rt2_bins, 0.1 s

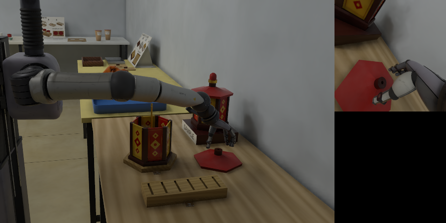R 698 -85 70, 0 0 -100, 97 26 0, 74, tips 13 -5 104, 17 79 107, 3 84 105, -10 83 102. Base. Camera 343 -1185 564, 13 94 -31, 99 -13 4

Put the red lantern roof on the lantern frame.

0 128 128 127 128 128 128 42 128 128 128 128 129 128 128 127 128 128 128 128 128 128 128
